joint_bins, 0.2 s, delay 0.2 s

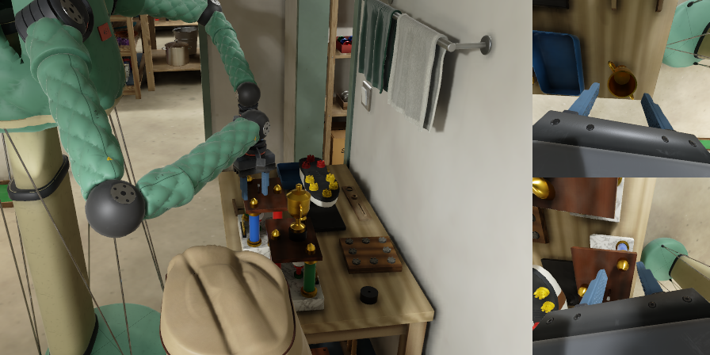R joints 33 54 -55 123 56 -93 125, 574 -253 214, 0 0 -100, -92 -40 0, 53. L joints 69 52 -107 119 60 -68 -19, 564 217 141, 0 0 -100, -100 7 0, 74. Torso joints 944. Base. Camera 549 -1619 980, 4 88 -46, 100 -4 0

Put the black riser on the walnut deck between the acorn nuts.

144 126 123 116 138 127 77 145 128 128 128 128 128 128 128 172 129 128 128 128
